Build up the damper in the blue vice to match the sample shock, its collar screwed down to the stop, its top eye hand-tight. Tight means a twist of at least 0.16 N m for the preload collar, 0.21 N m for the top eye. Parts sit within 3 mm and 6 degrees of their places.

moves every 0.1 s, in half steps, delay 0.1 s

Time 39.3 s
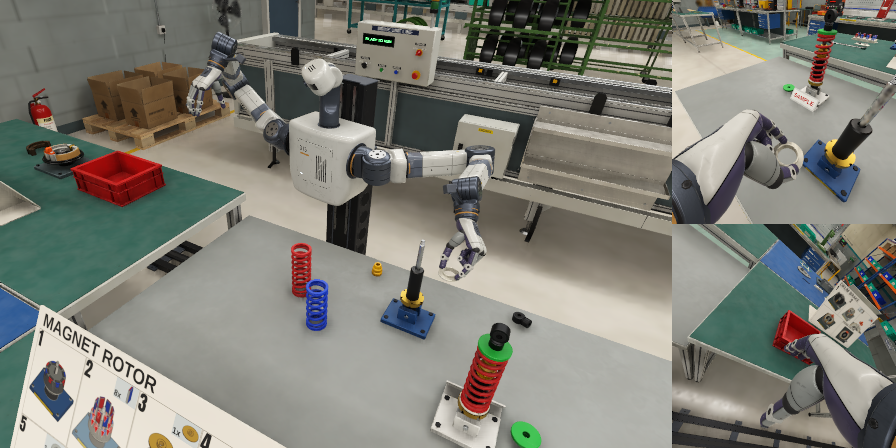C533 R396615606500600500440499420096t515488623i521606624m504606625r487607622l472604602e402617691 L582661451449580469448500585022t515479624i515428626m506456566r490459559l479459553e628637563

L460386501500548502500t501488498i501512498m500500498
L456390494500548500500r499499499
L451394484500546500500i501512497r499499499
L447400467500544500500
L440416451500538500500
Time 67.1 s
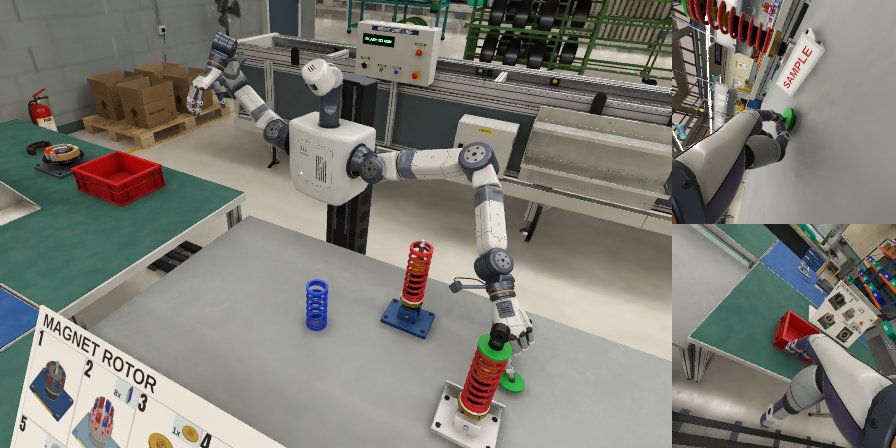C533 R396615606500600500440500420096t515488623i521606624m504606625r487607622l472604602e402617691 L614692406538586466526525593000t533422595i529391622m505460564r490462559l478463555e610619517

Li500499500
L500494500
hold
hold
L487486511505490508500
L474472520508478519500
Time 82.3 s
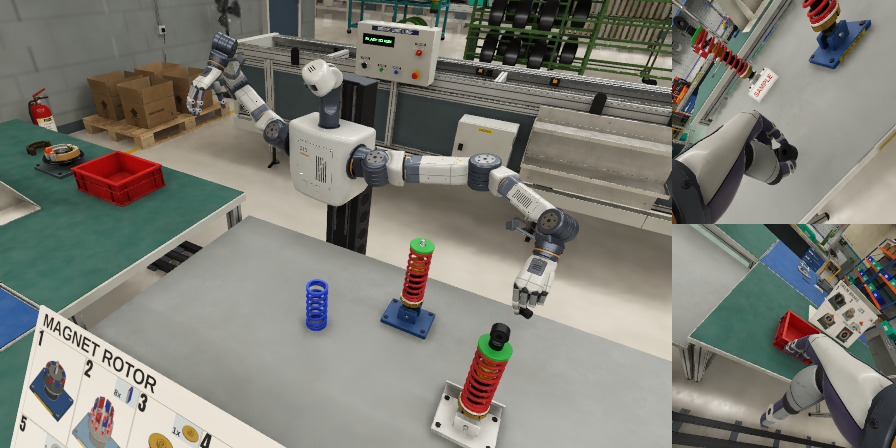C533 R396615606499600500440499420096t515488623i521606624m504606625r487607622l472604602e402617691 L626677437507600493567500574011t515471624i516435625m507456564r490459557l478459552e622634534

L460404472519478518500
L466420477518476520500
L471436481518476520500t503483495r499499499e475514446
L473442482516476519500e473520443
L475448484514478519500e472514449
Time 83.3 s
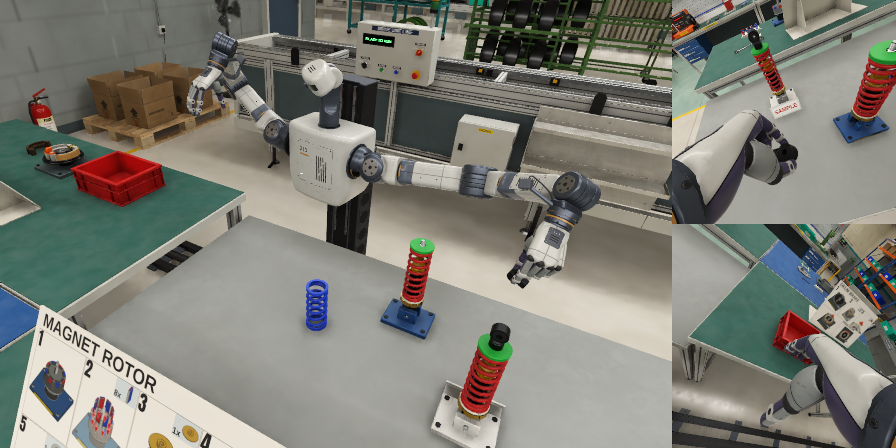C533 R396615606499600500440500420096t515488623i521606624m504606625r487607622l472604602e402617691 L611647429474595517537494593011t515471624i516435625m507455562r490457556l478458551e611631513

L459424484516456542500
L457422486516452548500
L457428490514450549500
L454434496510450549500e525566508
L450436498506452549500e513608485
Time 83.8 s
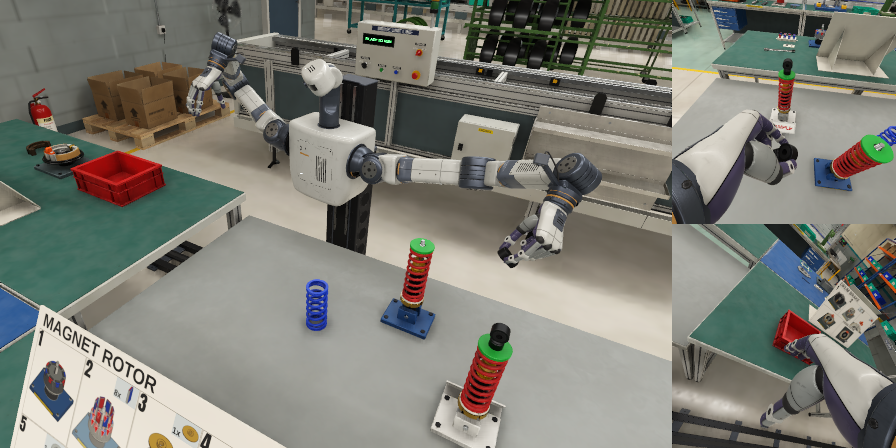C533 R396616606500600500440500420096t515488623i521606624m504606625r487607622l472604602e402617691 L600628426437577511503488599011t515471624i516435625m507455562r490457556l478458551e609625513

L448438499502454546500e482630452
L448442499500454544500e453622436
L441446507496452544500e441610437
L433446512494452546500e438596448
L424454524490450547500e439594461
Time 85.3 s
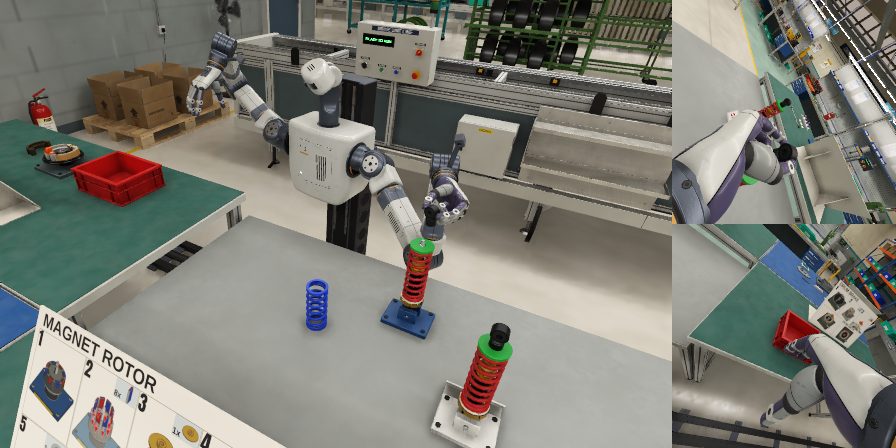C533 R395616606500600499440499420096t515488623i521606624m504606625r487607622l472604602e402616691 L560612439428499431433478571011t515471624i515435625m507455562r490457556l478458551e578691499

hold
hold
L501506492t501483495r500499500
Le515500507
Le523498512
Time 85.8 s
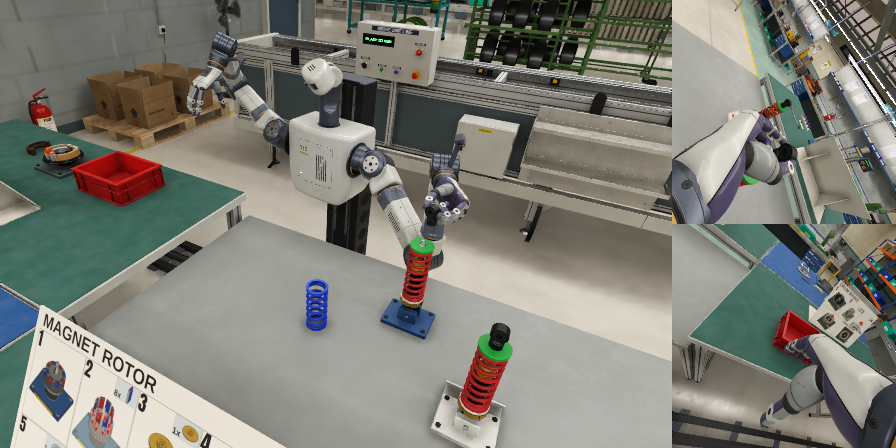C533 R396615606500600499440499420096t515488623i521606624m504606625r487607622l472604602e401616691 L560613439428499431433477571011t514471624i515435625m507455562r490457556l478458551e578691500

Le525496514
Lt504483495
hold
hold
hold
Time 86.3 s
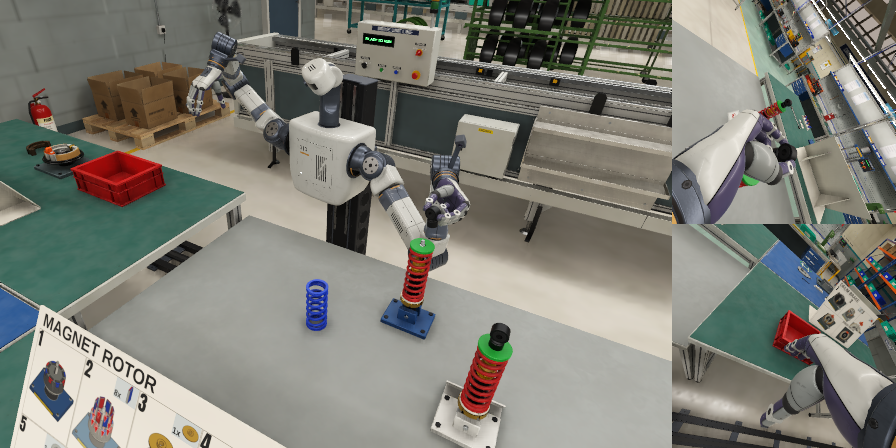C533 R396615606500600500440499420096t515488623i521606624m504606625r487607622l472604602e401616691 L560613439428499431433477571011t514471624i516435625m507455562r490457556l478458551e582691502

hold
Le527496516
Le552490531
Le565486538
Le559484537
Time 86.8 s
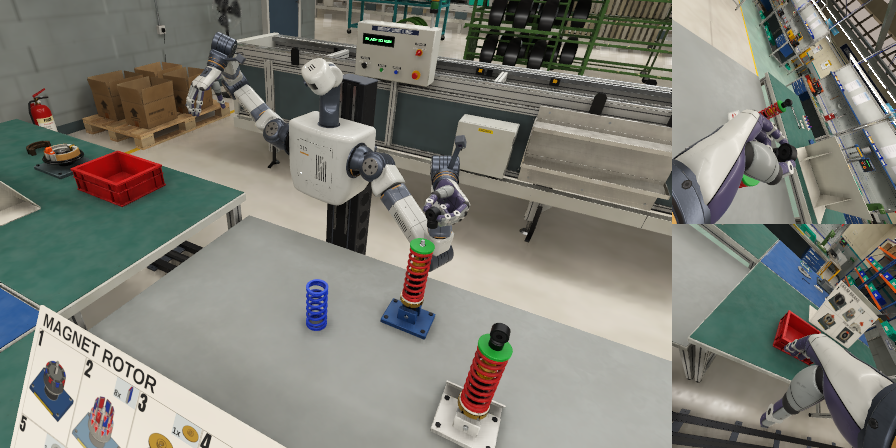C533 R396615605500600500440500420096t515488623i521606624m504606625r487607622l472604602e401616691 L561614438428499431433477570011t514471624i516435625m507455562r490457556l478458551e586690504

Le557480537
Le553478537
Le549478534
Lt505483495e545476534
Le543474534
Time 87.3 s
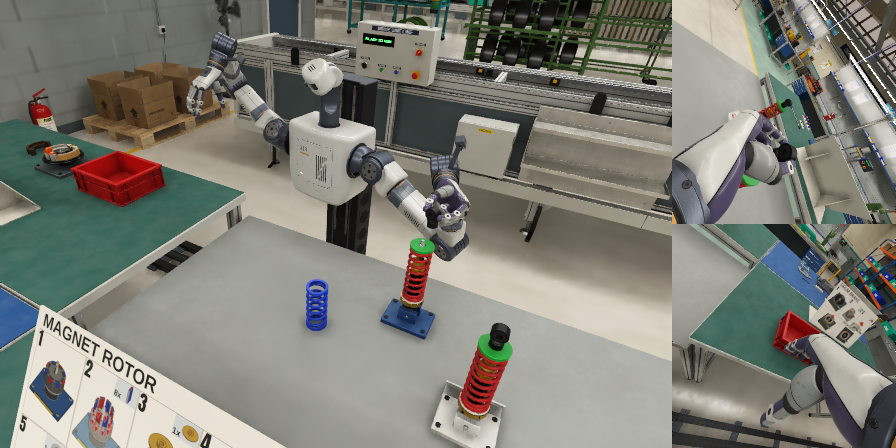C533 R396615605500600500440500420096t515488623i521606624m504606625r487607622l472604602e401616691 L561614438428499431433477571011t514471624i516435625m507455562r490457556l478458551e600685513

Le539474532
Le532478527
hold
hold
hold
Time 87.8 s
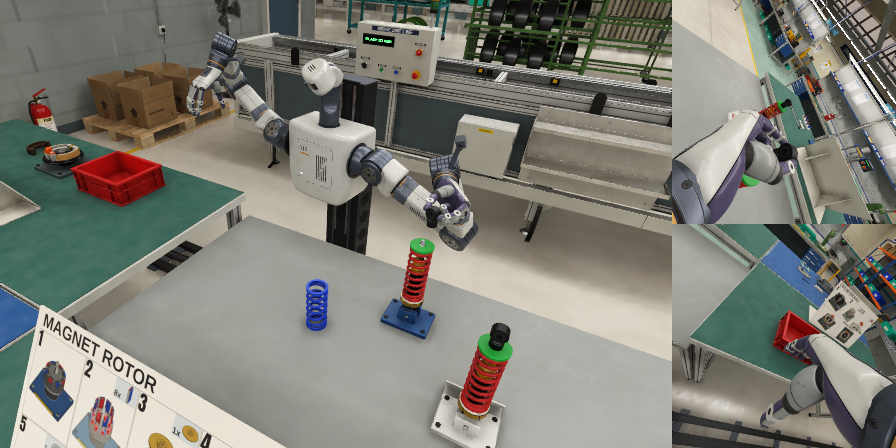C533 R396615605500600500440500420096t515488623i521606624m504606625r487607622l472604602e401616691 L561614438428499431433477571011t515471624i516435625m507455562r490457556l478458551e608680520

hold
R500496500
R500492500e500492500 Le500500504
R500486500e500486500 Le499498508
R500482500e498482500 L500502500e497498512
R500478502e500478500 Le495498514
R500474500e500474500 Le495498514
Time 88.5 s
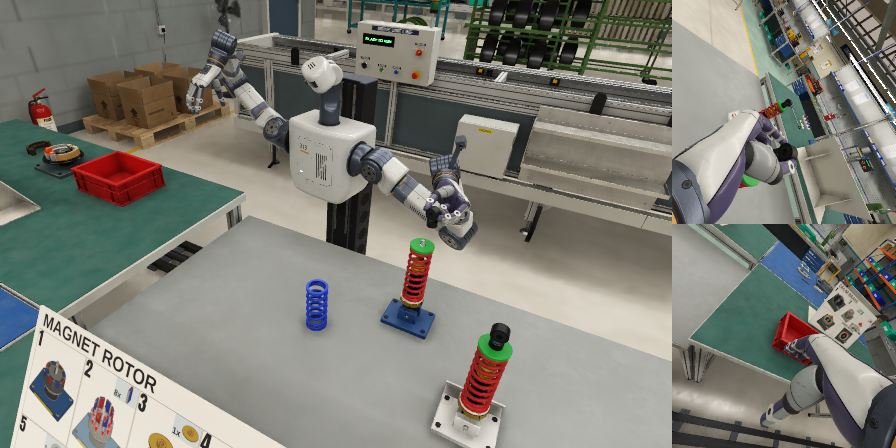C533 R396613605500600500440500420096t515488623i521606624m504606625r487607622l472604602e402614691 L561614438428499431433477571011t515471624i516435625m507455562r490457556l478458551e608680521

R500470500e500470500 Le494496518
R500466500e500464500 Le492494519
R500460500e500460500 Le492492523
R500458500e498458500 Le490492525
R500456500e498456500 Lt502483495e490492527
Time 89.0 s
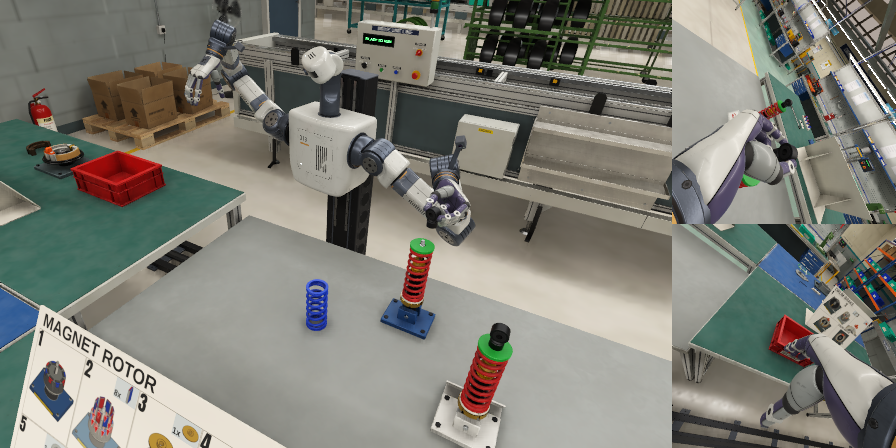C533 R396605605500600500440500420096t515488623i521606624m504606625r487607622l472604602e402606691 L561614438428499431433477571011t515471624i516435625m507455562r490457556l478458551e606678525

R500454500e498456500 Le488490527
R500454502e500454500 Le489488529
R500452502e502452500 Le489488529
R500450500e504450500 Le487486529
R500450500e502450500 Le487486529
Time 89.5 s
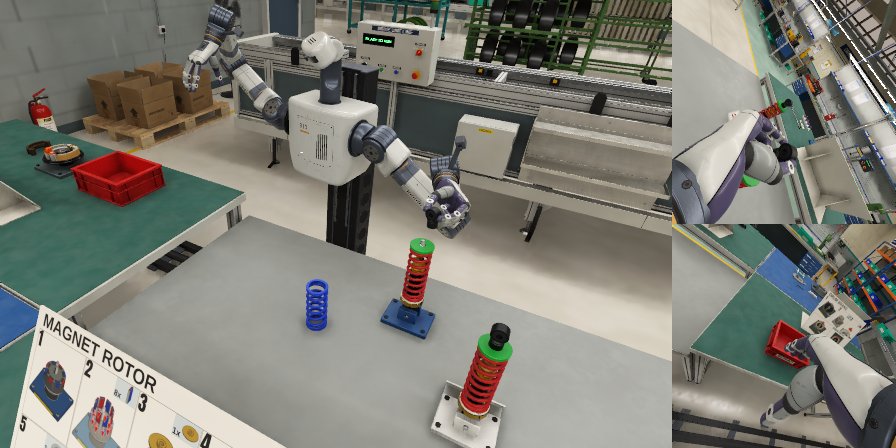C533 R396594605500600500440500420096t515488623i521606624m504606625r487607622l472604602e402595691 L561614438428499431433477571011t515471624i516435625m507455562r490457556l478458551e604676532

R498452500e502452500 Le487484531
R498454500e500454500 Le487482531
R500452500e500452500 Le485480531
R500456500e498454500 Le485480531
R500458500e498458500 Le485478531
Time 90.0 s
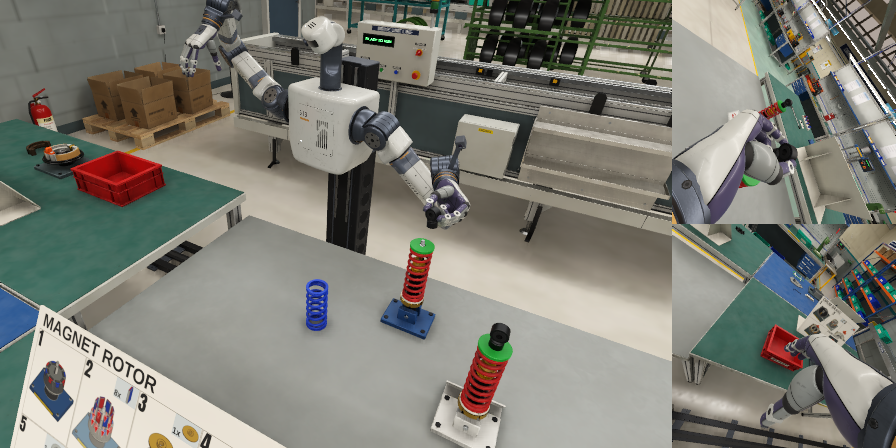C533 R396581605500600500440500420096t515488623i521606624m504606625r487607622l472604602e402583691 L561614438428499431433477571011t515471624i516435625m507455562r490457556l478458551e600672539

R500462500e496462500 Le487476531
R500464500e496464500 Le487476529
R500468500e498468500 Le490480523
R500472502e500472500 L500498500e492484517
R500476500e500476500 Le493486513
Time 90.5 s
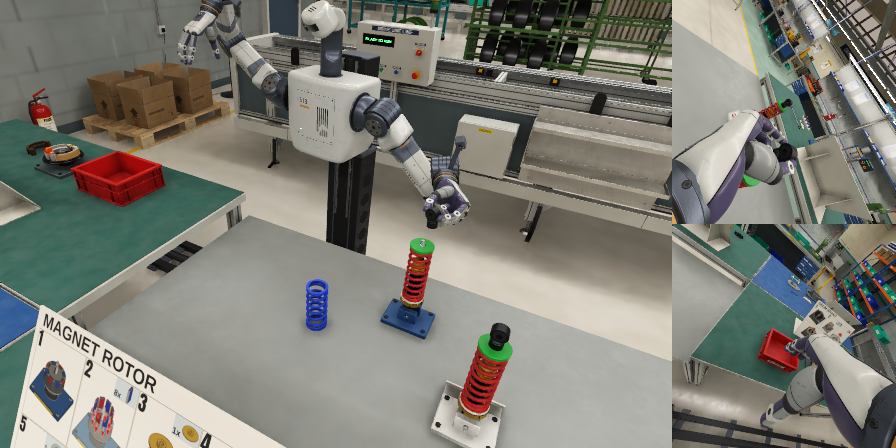C533 R396572605500600500440499420096t515488623i521606624m504606625r487607622l472604602e401573691 L561614438428499431433477571011t515471624i516435625m507455562r490457556l478458551e597666547

R500482500e500480498
R500486500e500486500
L500498502
hold
hold
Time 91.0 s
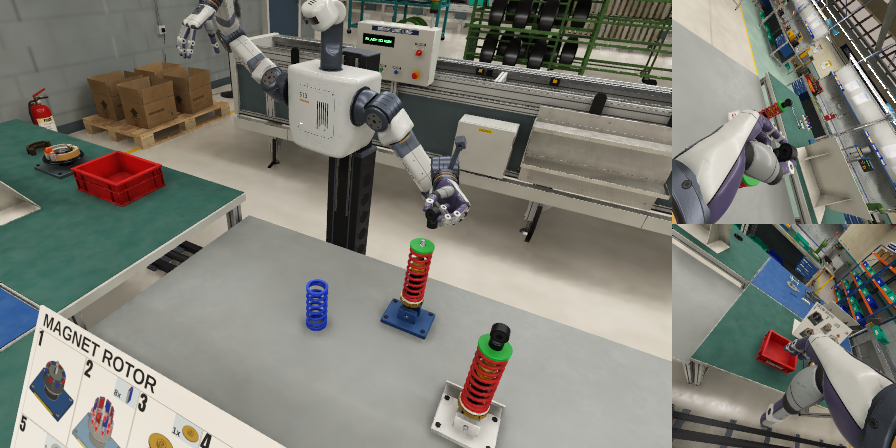C533 R396568605500600500440500420096t515488623i521606624m504606625r487607622l472604602e401569691 L561614438428499431433477571011t515471624i516435625m507455562r490457556l478458551e596664549

R500498500
hold
hold
L490516499507500507500
L482534498513500513500
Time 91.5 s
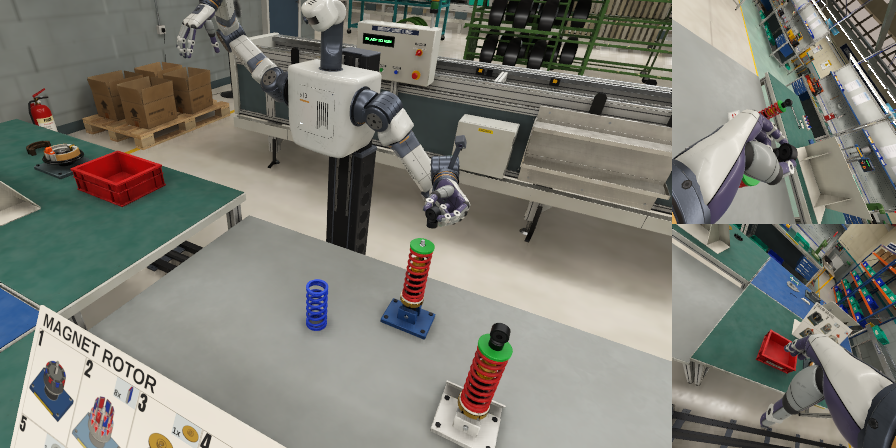C533 R396568605500600500440500420096t515488623i521606624m504606625r487607622l472604602e402569691 L561614439428499431433477570011t515471624i516435625m507455562r490457556l478458551e596664549

L482546498511500513500
L490544499507500509500
L496528500
hold
hold
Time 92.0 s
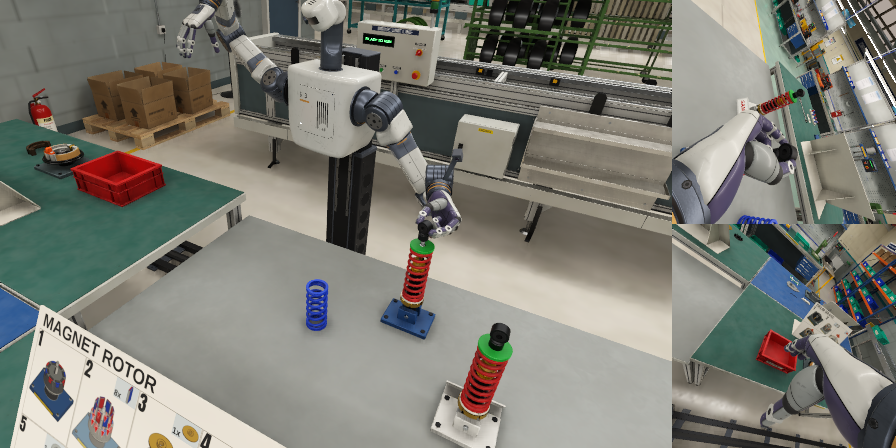C533 R396568605500600500440500420096t515488623i521606624m504606625r487607622l472604602e402569691 L558623438428498431435467568011t515471624i516435625m507455562r490457556l478458551e592668551

hold
L500500500
L502506500500500498500
L504510500
L502510500
L500508502
L500510502e501498510
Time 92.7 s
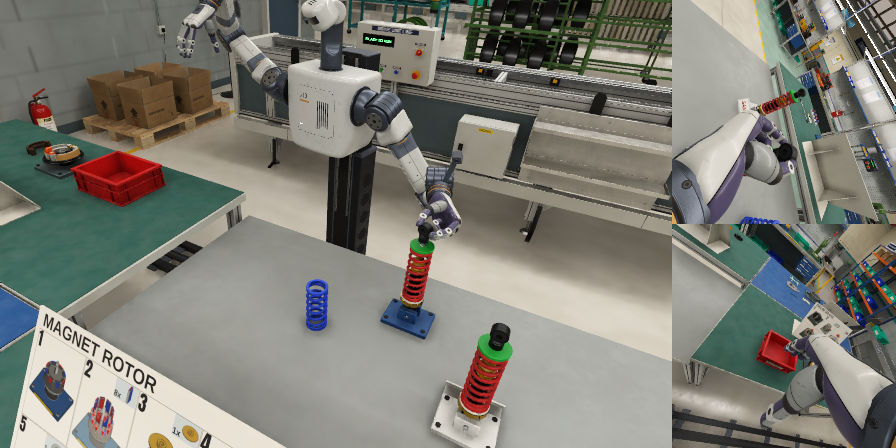C533 R396568605500600500440500420096t515488623i521606624m504606625r487607622l472604602e402569691 L558624438428499431435467569011t515471624i516435625m507455562r490457556l478458551e592668552

L500510500
L500510500
L500508500
L500500500
hold
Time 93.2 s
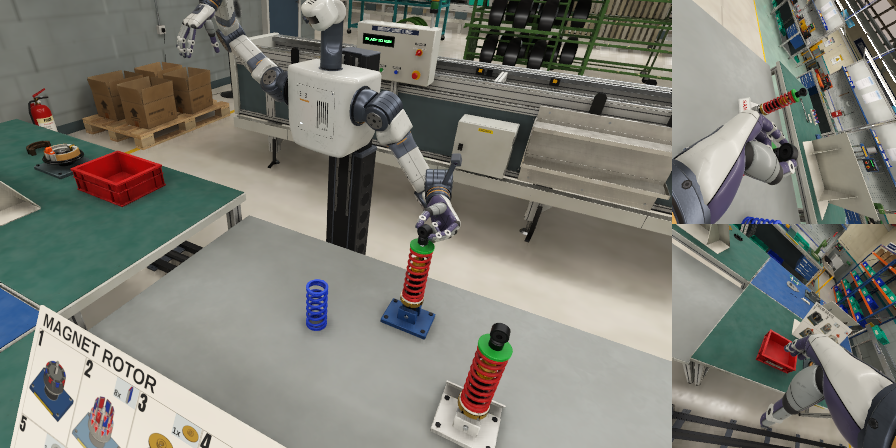C533 R396568605500600500440499420096t515488623i521606624m504606625r487607622l472604602e401569691 L558626439428499431435468569011t516471624i516435625m507455562r490457556l478458551e591668554

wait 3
L500500498
Li502516495
Lt501492498i501508498
L500502498t501500500i500499500
Lt500502500i500498500
L500500500t500504500i500496500
L500498500503504492500t500511500i500488500m500501503r500502502l500501502
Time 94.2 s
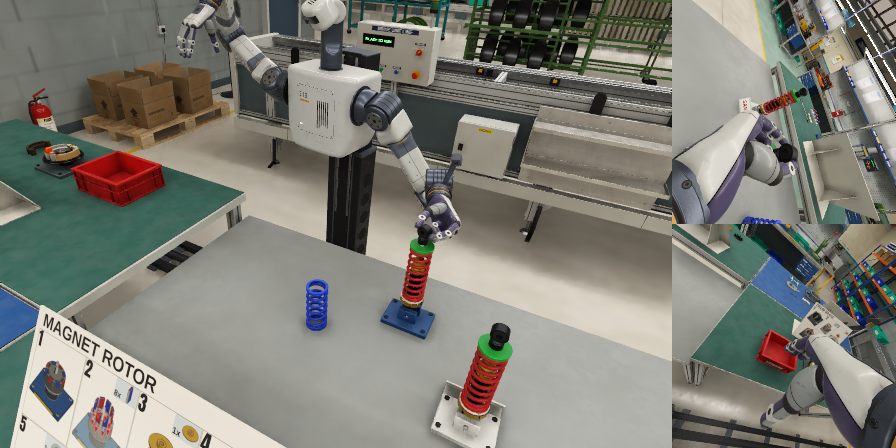C533 R396568605500600500440499420096t515488623i521606624m504606625r487607622l472604602e401569691 L558626438428499431435467569015t515474625i516433625m507455562r490457556l478458551e592668554

L502496498508510479500t500511500i500490500m500502507r500503504l500501503
L502492496515518461500t500507500m500501508r500502507l501502506
L503490494523524446500t500502500m500500506
L499488494528528436500m499500505r500501503l500500503
L497488494528528430500r500500502l500500502
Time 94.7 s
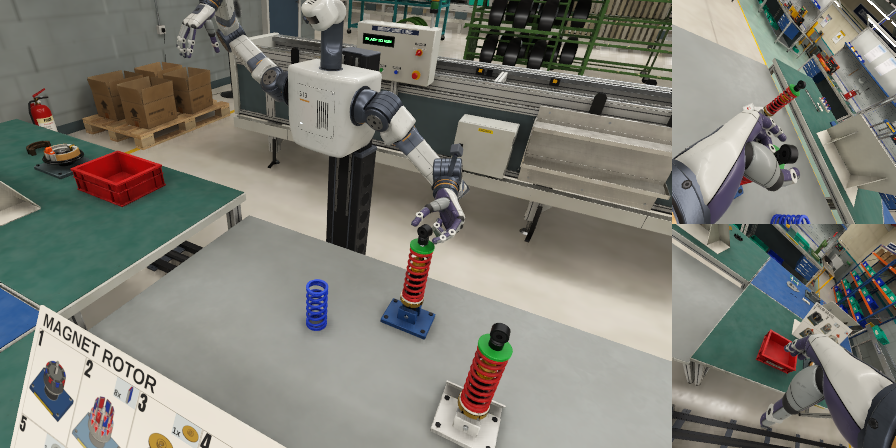C533 R396568605500600500440499420096t515488623i521606624m504606625r487607622l472604602e401569691 L558626438423528442436478574030t515484625i516423625m507457571r490460563l478461557e604657549

L494488495526526430500i499500500r500500502e558382435
L492488495524522430500r500500502
L490490495522518428500l501500501
L491492493520514427500r500500501
L488494495520512427500
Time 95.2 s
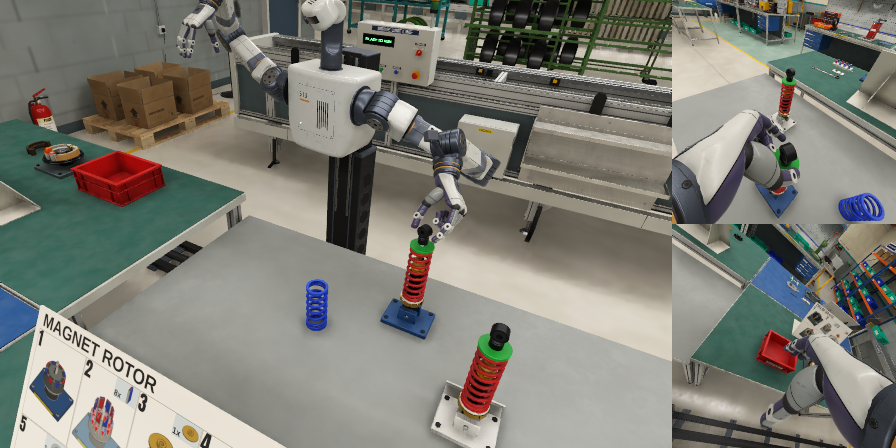C533 R396568605500600500440499420096t515488623i521606624m504606625r487607622l472604602e401569691 L558625438447578466444498583029t515484625i515422625m506457574r490460566l479461559e617629533

L486496495518510427500
L486496497517506425500
L486498497515504425500
L488498497511502443500
hold
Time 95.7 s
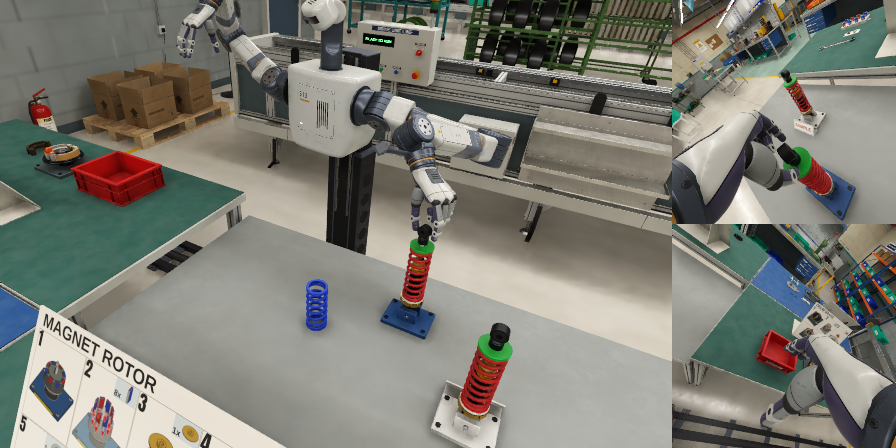C533 R396568605499600500440499420096t515488623i521606624m504606625r487607622l472604602e401569691 L557625437502598481454518587029t515484625i515422625m506457574r490460566l479461559e613606515

L500500500501500492500
hold
hold
L482500498
L464500501
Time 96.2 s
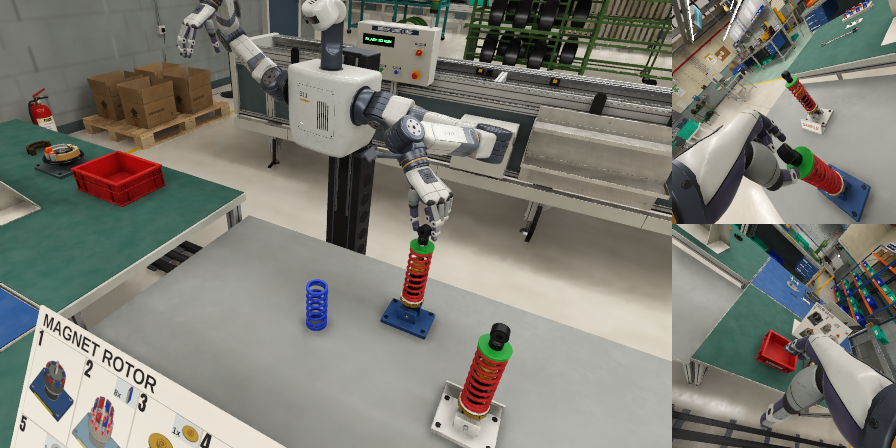C533 R396568605499600500440499420096t515488623i521606624m504606625r487607622l472604602e401569691 L557625437509598482456520587029t515484625i515422625m506457574r490460566l479461559e611601511

L461500513
L470500527
L483500537
L492500541500498500500
L505502539500496500500
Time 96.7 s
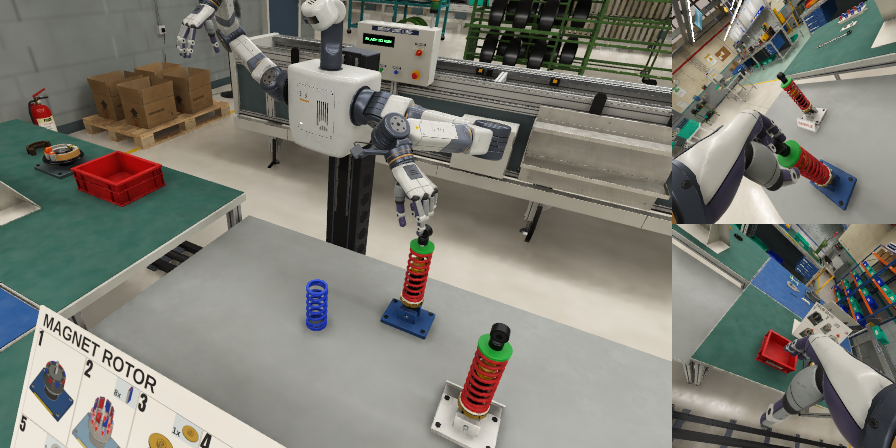C533 R396568605500600500440500420096t515488623i521606624m504606625r487607622l472604602e401569691 L549625443510598482456521587029t515484625i515422625m506457574r490460566l479461559e608597508

L515500531502496500500i500502500
L528500521502496500500
L538500507i499501500
L539502489500494500500
L530504473i498496500
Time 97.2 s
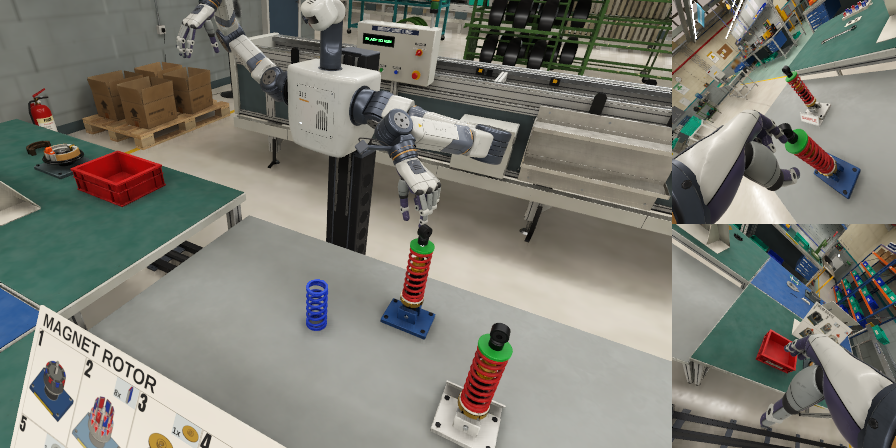C533 R395568606500600500440499420096t515488623i521606624m504606625r487607622l472604602e401569691 L554625448510598482454520586027t515484625i516427625m506457574r490460566l479461559e611602512

L513504461i498494500
L496504457500496502500i499492500
L477502466i500493500
L466500481500496500500i500496500
L462498501i501499500
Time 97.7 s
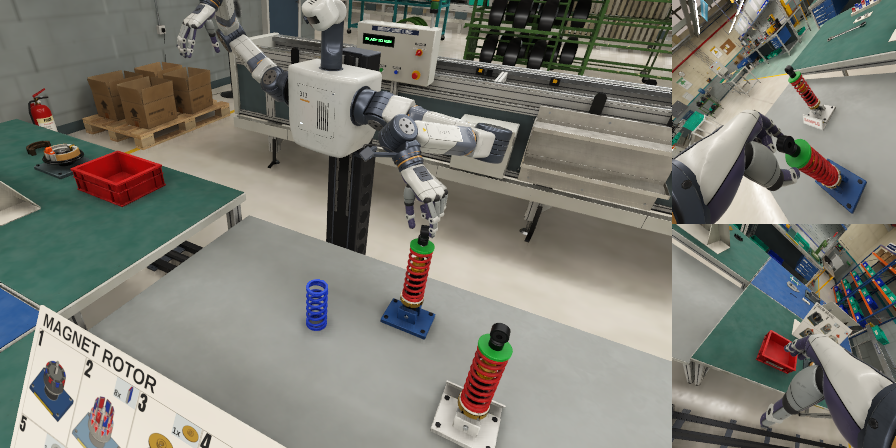C533 R396568605499600500440499420096t515488623i521606624m504606625r487607622l472604602e401569691 L554626441510598483450520584031t515484625i513419625m506457574r490460566l479461559e610600510

L467498515500498500500
L477500528500498500500i502504500m500500501
L493500534i501507500
L511500533500496500500i501509500
L526500526i500510500
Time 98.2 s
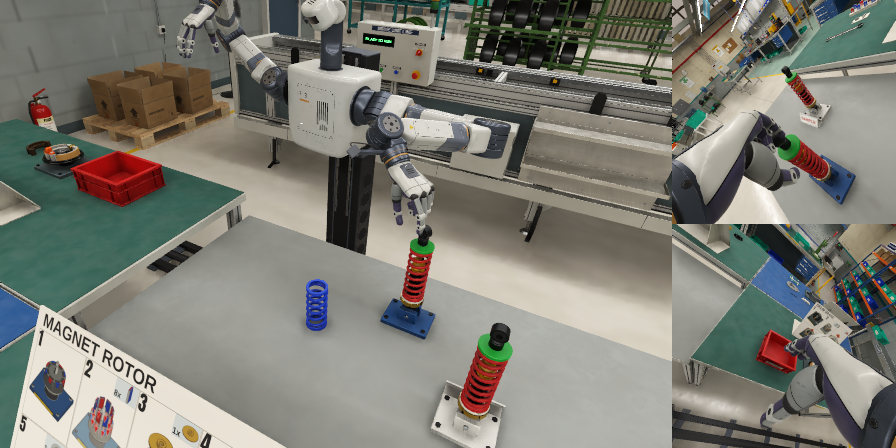C533 R396568605500600500440500420096t515488623i521606624m504606625r487607622l472604602e401569691 L549625444511598483449520584033t515484625i516416625m506457574r490460566l479461559e607595507

L535500511500496500500i499506500
L539502495502496500500
L532504477502494500500i498498500
L519504466i497494501
L501506460500496500500i498490501
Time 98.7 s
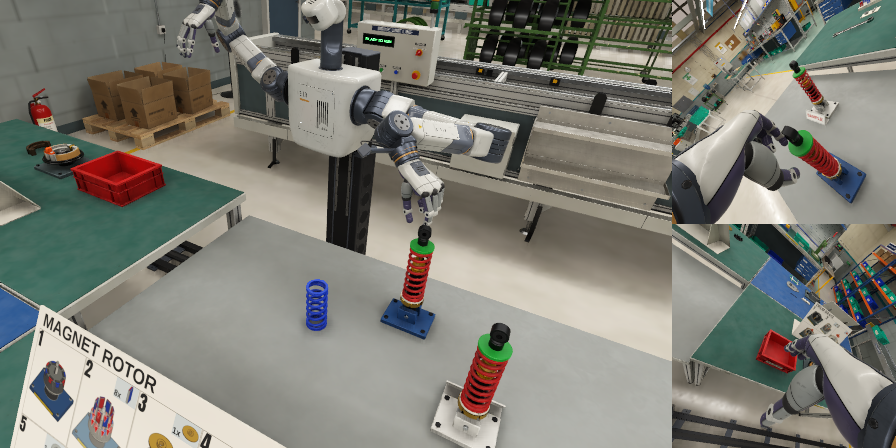C533 R396568606500600499440499420096t515488623i521606624m504606625r487607622l472604602e401569691 L556625446511598483446520582024t515484625i516433624m506457574r490460566l479461559e610601510

L483506460500496500500i499489501
L468502473i500491500
L461500491500498500500
L465498513500498500500i501500500
L474498526i502503500
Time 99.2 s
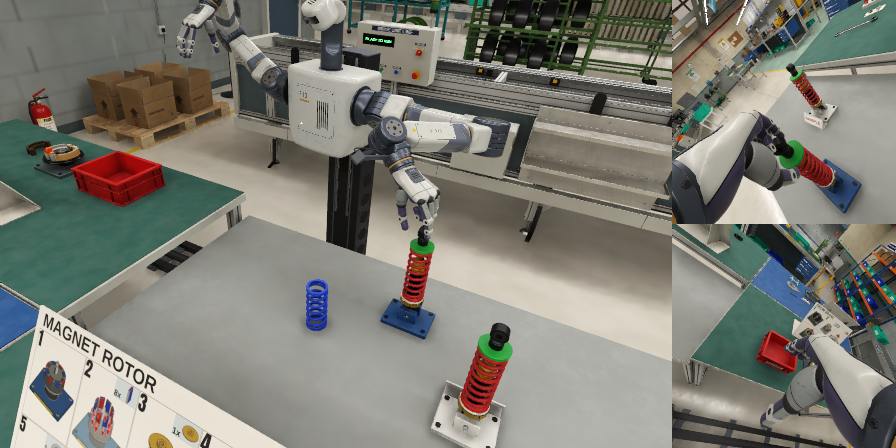C533 R396568605500600500440500420096t515488623i521606624m504606625r487607622l472604602e401569691 L551626440512598484444520580032t515484625i513416625m506457575r490460566l479461559e606594506

L491500533500498500500i502506500
L507500535500496500500i501509500
L524500528i499509500
L534500519500496500500i499508499
L540502499500494500500i498503499
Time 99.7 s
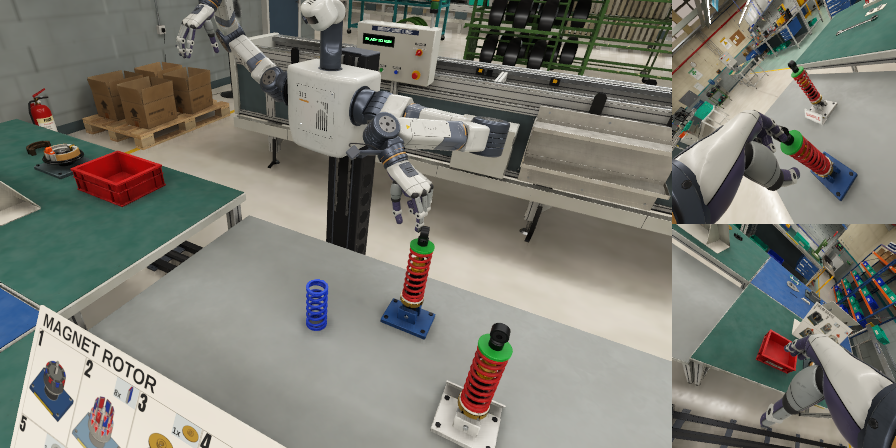C533 R395568605500600500440500420096t515488623i521606624m504606625r487607622l472604602e401569691 L550626447512598483443520579028t515484625i517425626m506457575r490460566l479461559e606594506

L536502481i498498500
L523504466502494500500
L505504460i498491501
L487504461500496500500i499490501
L471502469500498500500i500492501
